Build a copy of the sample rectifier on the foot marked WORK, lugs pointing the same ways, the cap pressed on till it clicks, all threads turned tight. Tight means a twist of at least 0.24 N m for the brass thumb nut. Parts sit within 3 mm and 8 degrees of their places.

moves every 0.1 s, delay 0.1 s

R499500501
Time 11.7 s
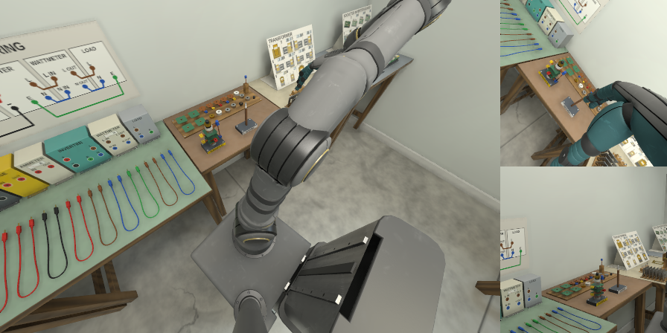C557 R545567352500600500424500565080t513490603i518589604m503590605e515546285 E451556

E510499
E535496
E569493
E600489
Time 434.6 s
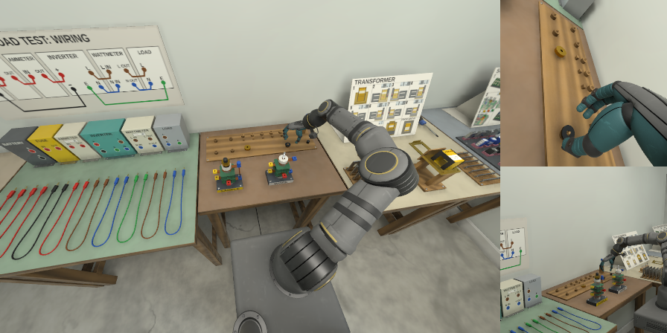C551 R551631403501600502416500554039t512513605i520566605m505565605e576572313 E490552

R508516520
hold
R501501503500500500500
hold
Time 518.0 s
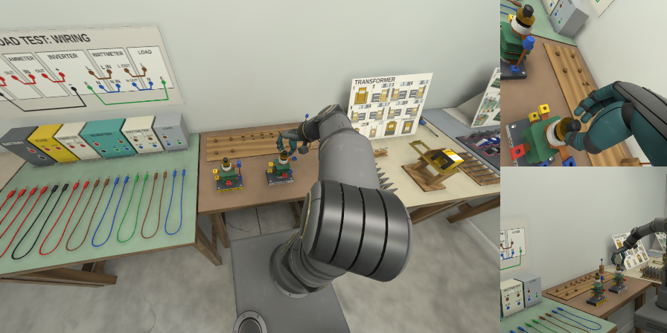C551 R534605360500600500437500577025t513520604i520558605m505558605e528539270 E490552

R500492501
hold
hold
hold
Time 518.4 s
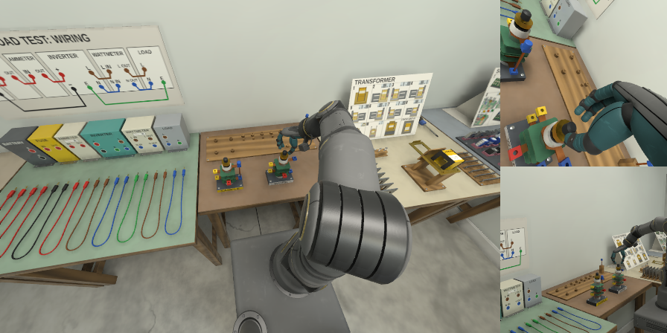C551 R534603360500600500437500577027t513519604i520559605m505559605e528539270 E490552

hold
R500496500e496496500
R500488500e496489500
R501479500e497481500
R501471501e499476499
R501468501e499474499
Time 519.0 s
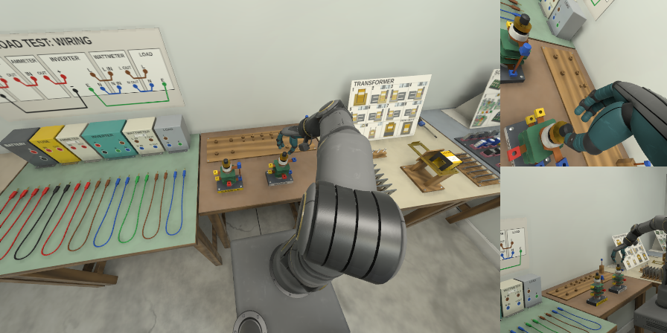C552 R532608356500600500437500577027t513519604i520559605m505559605e526544266 E490552

R500469501e499473499
R500471501e500473500
R500473501e500473500
R500474501e500473500
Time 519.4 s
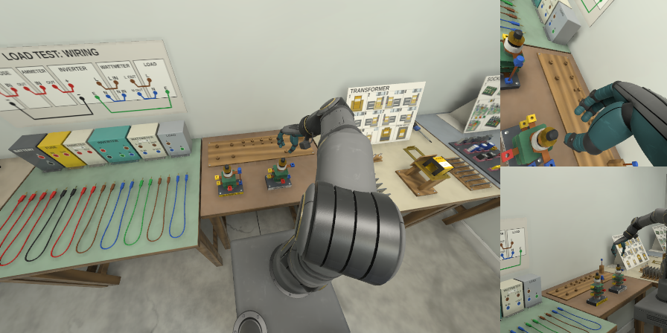C552 R534607354500600500437500578027t513519604i520559605m505559605e526544264 E490552

R500475500e500473500
R500477500e500473500
R501482500e501475501
hold
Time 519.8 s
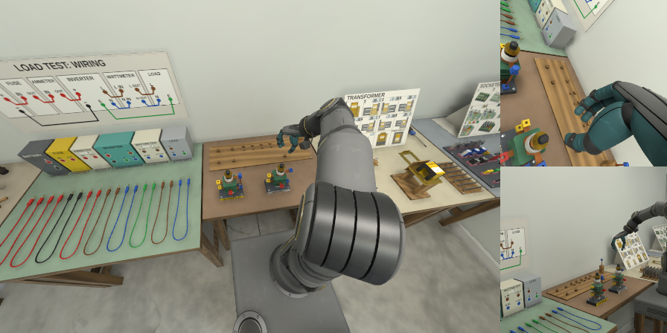C552 R532605356500600500437500578027t513519604i520559605m505559605e525542266 E490552

R501496501
hold
R500499501
hold
hold
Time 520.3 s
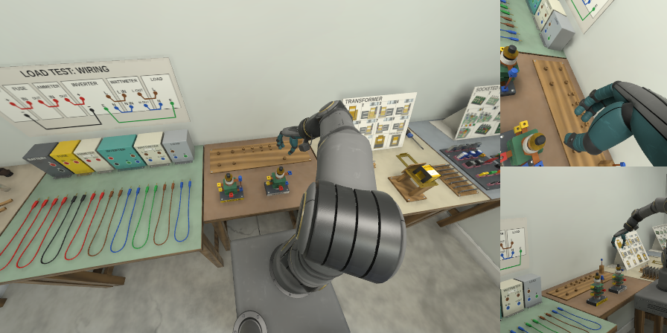C552 R533611356500600500437500578027t513519604i520559605m505559605e526548266 E490552

R507505512500503500500
R514511525500507500500
R523518540500513500500
R529522549500519500500
R531523552500523499500
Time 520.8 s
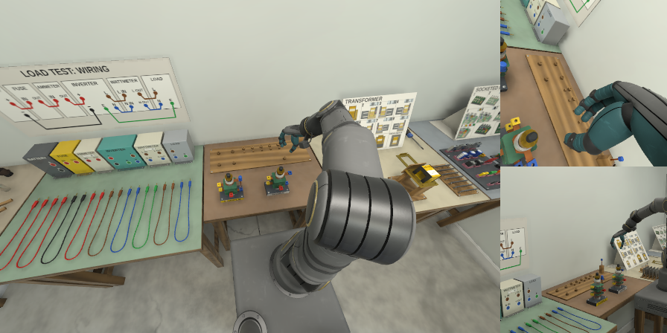C552 R538615365500600499444500583027t513519604i520559605m505559605e535547275 E490552

R530523552501525499500
R528522550501525499500
R527522549501526500500
R527521549501526500500
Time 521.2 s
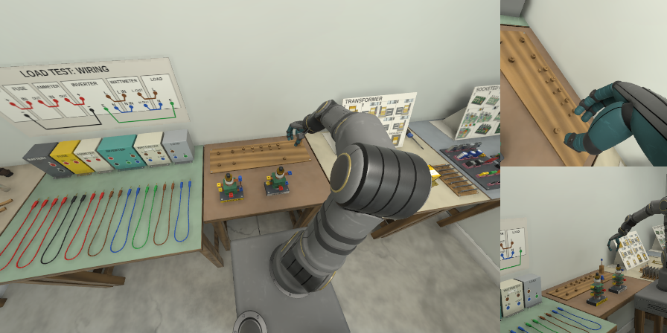C552 R548622381500600499469501595027t513519604i520559605m505559605e545550286 E490552

R528522549501526500500
R529522550501526499500
R530523551501526499500
R531524554501525499500
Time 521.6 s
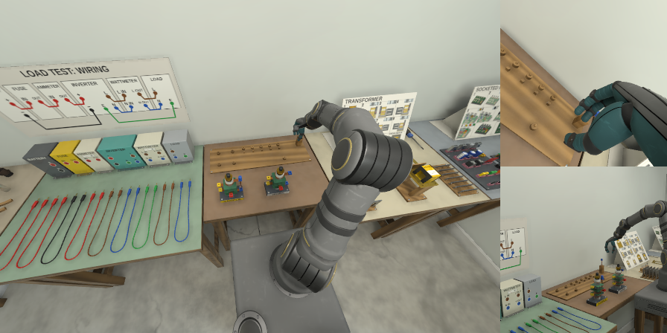C552 R557630397499600499497501600027t513519604i520559605m505559605e549557300 E490552

R533526557501524499500
R534526558501522499500
R533526557501520499500
R528522549501516499500
